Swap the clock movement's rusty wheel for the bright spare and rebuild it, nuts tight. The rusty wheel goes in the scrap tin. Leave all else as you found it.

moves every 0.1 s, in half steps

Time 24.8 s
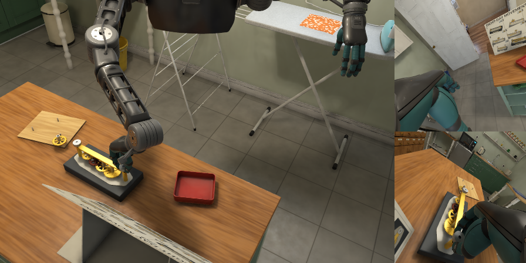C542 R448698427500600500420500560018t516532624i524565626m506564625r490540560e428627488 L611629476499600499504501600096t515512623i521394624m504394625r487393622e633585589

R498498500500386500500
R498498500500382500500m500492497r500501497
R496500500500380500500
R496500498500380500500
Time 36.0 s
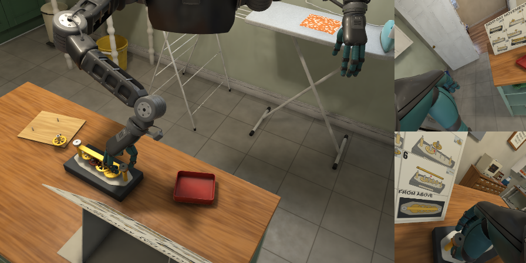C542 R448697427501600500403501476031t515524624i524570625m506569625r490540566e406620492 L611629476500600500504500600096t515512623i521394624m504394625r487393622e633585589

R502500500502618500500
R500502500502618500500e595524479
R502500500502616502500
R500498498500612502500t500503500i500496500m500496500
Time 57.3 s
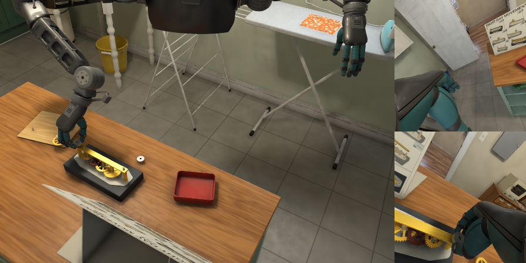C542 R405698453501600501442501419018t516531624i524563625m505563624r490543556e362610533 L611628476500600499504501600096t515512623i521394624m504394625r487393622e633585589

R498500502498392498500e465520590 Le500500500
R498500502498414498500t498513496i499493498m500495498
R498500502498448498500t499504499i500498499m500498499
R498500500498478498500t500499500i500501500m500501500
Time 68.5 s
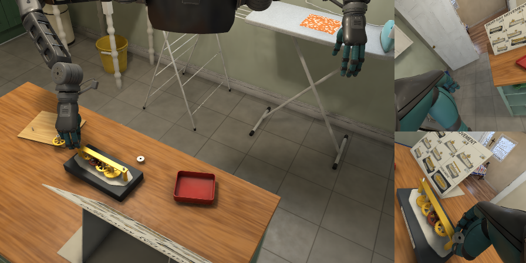C542 R405698453500600500501500400020t516529624i524564625m506564625r490542556e357611546 L611629476499600499504501600096t515512623i521394624m504394625r487393622e633585589

R500500500500498500500t500496500i499504500m500504500
R500502500500500500500t500497500i500504500
Ri500503500
Rm500502500r500499503
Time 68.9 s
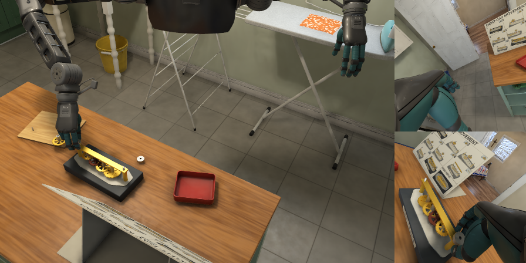C542 R405698453501600500502500400027t515526624i524568625m506567625r490542556e357611546 L611629476500600499504501600096t515512623i521394624m504394625r487393622e633585589

R498500500500518500500t500499500i500501500m500502500r500499505
R498500500500548500500i500501500r500499505
R502500500500578500500t500499501m500501500r500499506
R502500500500602500500r500499505
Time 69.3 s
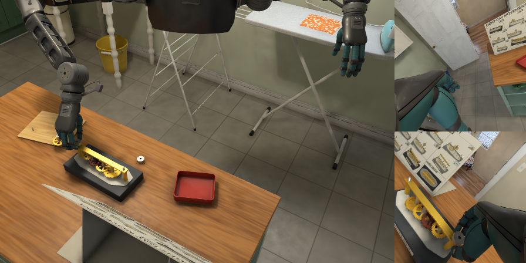C542 R405698453501600500473501404030t515525624i524569625m506569626r490541562e359612542 L611629476500600499504501600096t515512623i521394624m504394625r487393622e633585589

R502500498500616500500t500499500
R500500498500622500500
R500500498502624502500
R500500500502624502500
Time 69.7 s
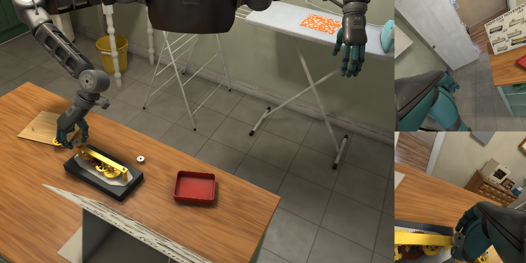C542 R405698453501600499410501456031t515524624i524569625m506570626r490540566e367614524 L611629476500600500504500600096t515512623i521394624m504394625r487393622e633585589

R502498498502624500500e560516421
R502500500502626500500
R502498498502626500500
R502500500502624500500e546510455
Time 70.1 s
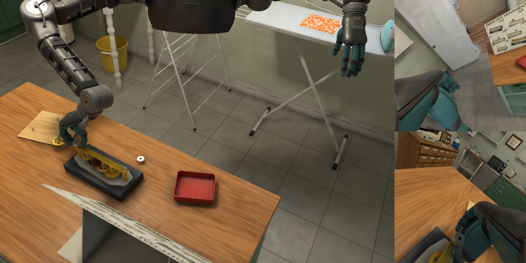C542 R405698453500600499409501542031t515524624i524569625m506570626r490540566e378619511 L611629476500600500504501600096t515512623i521394624m504394625r487393622e633585589

R500500500502624500500e539492464
R498498498502624500500
R498500498500624498500
R498502500500624498500e493518509
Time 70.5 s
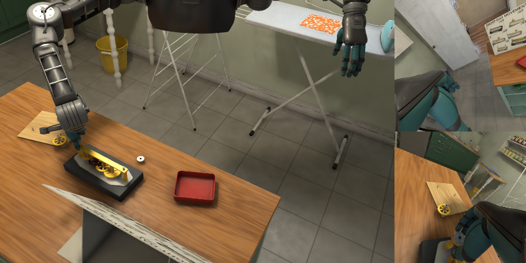C542 R405698453500600500475500597031t515524624i524569625m506570626r490540566e384620506 L611629476500600499504501600096t515512623i521394624m504394625r487393622e633585589

R498500500500624500500
R498498500500622500500
R498500502500622498500
R496500502500624498500
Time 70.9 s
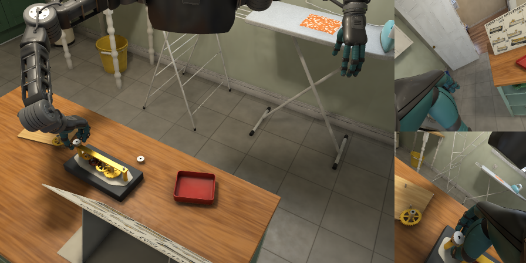C542 R405698453500600500559500581031t515524624i524569625m506570626r490540566e378623512 L611629476500600499504501600096t515512623i521394624m504394625r487393622e633585589

R496500502500616498500t500504500i500495500m500494500
R498500502500600500500
R500500502498574500500t500504500i500495500m500494500
R500498500498540500500t500504501i500499500m500499500
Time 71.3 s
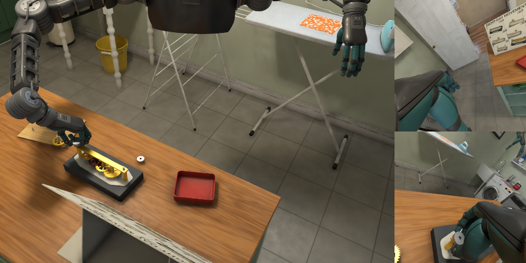C542 R405698453500600501597500523023t515528624i524565626m507565626r490540566e367622526 L611629476499600499504501600096t515512623i521394624m504394625r487393622e633585589

R500498500498502500500t500503500i500501500m500500499
R500500500498464500500t500501500i500498500m500497499
R500502500498430500500t500507498i499494499m500493498r500500499
R500502498500404500500t500513496i499491498m499490497r500500497
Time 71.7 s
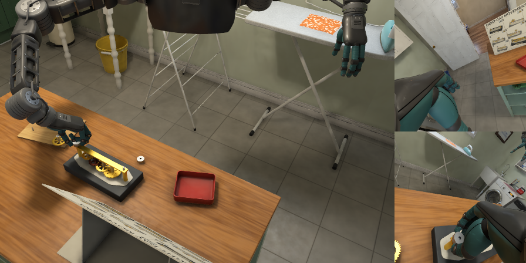C542 R405697453500600500591500541021t516529625i524564626m507564626r490540565e370623522 L611629476500600499504501600096t515512623i521394624m504394625r487393622e633585589

R500500498500390500500t501516495i499491497m499490496
R500500498500386502500t501517494i499491497r500500497
R500500500500386502500r500500497
R500500500500386502500e539484458
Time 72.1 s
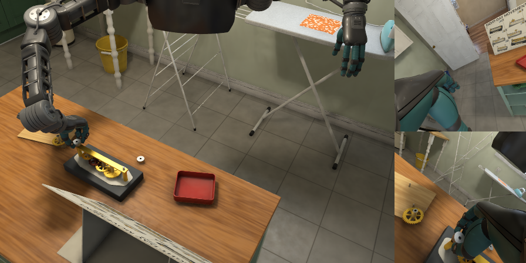C542 R405698453501600500536500593018t516530624i524563625m506563625r490540561e380624510 L611629476500600499504501600096t515512623i521394624m504394625r487393622e633585589

R500500500500386502500t500516495r500500497
R500500498500384502500t500514496i498492498m500492497
R500500500500386502500t499512496i498493498m500493497r500501497
R500500500498386502500t500514495m500492497
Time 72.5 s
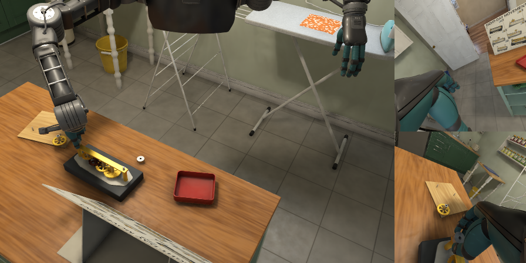C542 R405698453500600500457500590018t516530624i524563625m506563625r490541558e384620506 L611629476500600500504501600096t515512623i521394624m504394625r487393622e633585589

R500500500498386500500t500516495i499491497
R500500500500386500500r500501499
R500500500500388502500e466468530
R500500502500388500500t501517495i499492498r500501499
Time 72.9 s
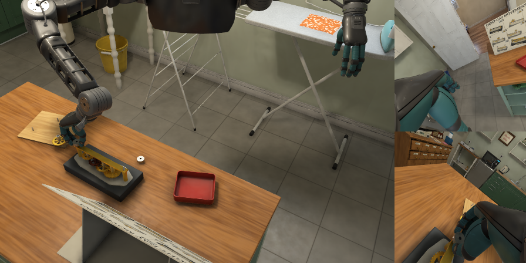C542 R405698453500600500405500530018t515530624i524562625m506563625r490542556e378614510 L611629476500600499504501600096t515512623i521394624m504394625r487393622e633585589

R500500502500388500500
R500500502500386500500
R500500502500386500500
R498500502500388500500
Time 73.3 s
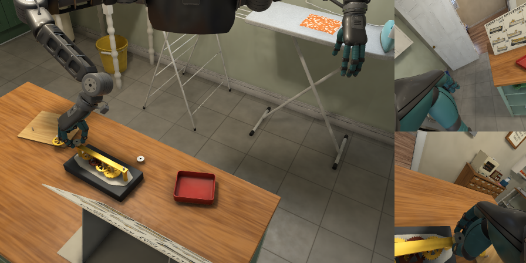C542 R405698453500600500412500452018t515530624i524563625m506563625r490542556e368611523 L611629476499600499504501600096t515512623i521394624m504394625r487393622e633586589

R500500502500388498500
R500500502500386498500
R498500502498394498500
R498500502498408498500
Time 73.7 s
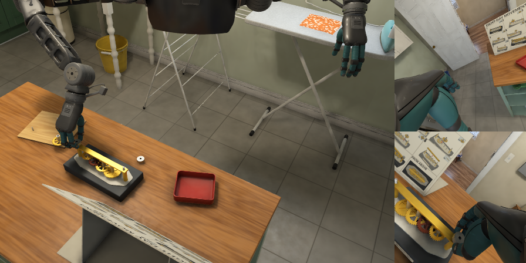C542 R405697453500600501473501404018t515530624i524563626m506563625r490542556e359611541 L611629476499600499504501600096t515512623i521394624m504394625r487393622e633586589

R498500500498434498500t500509497i499495498m500495498e487510545 Le502500500
R498500500500466498500t500501500i500499500m500499500
Rt500498500i500502500m500502500
Rt500496500i500504500m500504500
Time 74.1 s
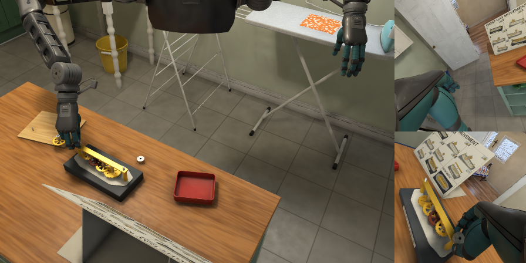C542 R405697453500600501503501400021t515529624i525564626m506564626r490542556e357612547 L611629476500600499504501600096t515512623i521394624m504394625r487393622e633586589

R498500500500500500500t500495500i500506500m500506500r500499502
Rm500505500r500499505
Ri499502500m500502500r500499505
R500502500500514498500r500499506
